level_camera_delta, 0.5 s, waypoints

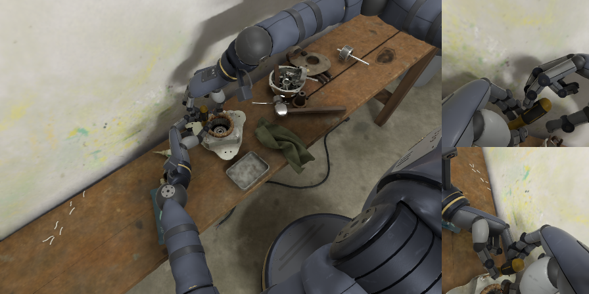R -56 591 474, -1 100 3, -100 -1 2, 33, tips 15 23 124, 24 71 126, 7 71 125, -10 40 66, -22 39 60. L -66 634 474, 71 7 70, 70 3 -71, 14, tips 15 -32 125, 24 -60 125, 6 -61 125, -10 -43 56, -22 -42 51. Base. Camera 783, -3 85 53, 100 3 0

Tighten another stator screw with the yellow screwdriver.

R497499503501409498499t500500500i500499500m500500500r500500500l500500500 L500500500500500500486t500488496i499506498m500506498r500499500l501501501 B500500500
